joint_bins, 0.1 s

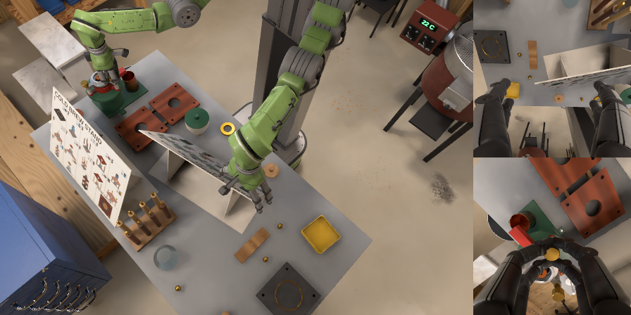R joints 17 6 33 68 129 135 58, 516 -335 179, 0 0 -100, 59 81 0, 0, tips 19 -3 145, 18 6 146, -18 4 145, -18 -5 145. L joints 18 -10 88 33 123 144 -165, 503 331 313, 0 0 -100, 0 -100 0, 126, tips 18 74 147, 18 -74 147, -18 -74 147, -18 74 147. Torso joints 828. Base. Camera 762 533 1188, -31 -29 -90, -72 70 3

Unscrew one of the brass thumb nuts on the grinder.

128 126 133 124 130 126 85 0 128 128 128 128 128 128 128 128 128 128 128 128 128 128 128 128 128 128 128 255 128 128 128 128 128 128 128 128 128 128 128 128 128 128 128 128
